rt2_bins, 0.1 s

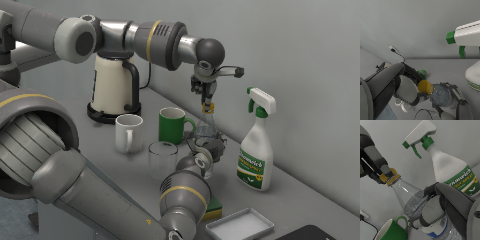R 820 12 117, 34 93 -11, 94 -34 1, 50, tips 13 7 106, 18 69 105, 3 70 105, -10 72 102, -23 74 92. L 813 7 216, 0 0 -100, -59 -81 0, 21, tips 12 -21 104, 18 -57 105, 5 -53 104, -8 -36 47, -19 -35 43. Camera -145 -1087 865, 56 70 -43, 80 -60 7

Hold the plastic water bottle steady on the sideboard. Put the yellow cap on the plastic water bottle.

0 128 128 128 128 128 128 142 128 128 128 128 128 128 128 128 128 128 128 128 128 128 128 128 128 128 128 128 96 236 128 128 128 128 128 128 128 128 128 128 128 128 128 128 128
